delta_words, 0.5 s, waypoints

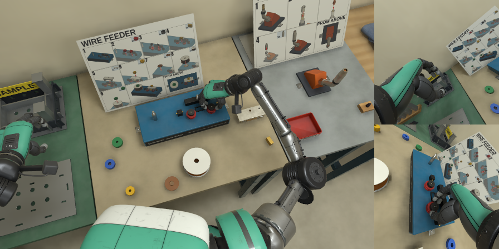R 64 900 485, -2 100 -1, -97 -1 26, 28, tips 15 26 124, 23 68 125, 6 68 125, -10 40 66, -21 39 60. L -408 662 274, -7 93 37, 18 37 -91, 43, tips 15 -18 124, 24 -76 126, 6 -76 126, -10 -40 66, -22 -39 60. Camera 986, -3 91 41, 100 3 0

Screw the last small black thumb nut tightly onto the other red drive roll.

R right 0 tipaway 0 close 9t500504500i500495500m500495500r500500499l500500500 L right 0 open 1t500500500i500499500m500500500r500500500l500499499
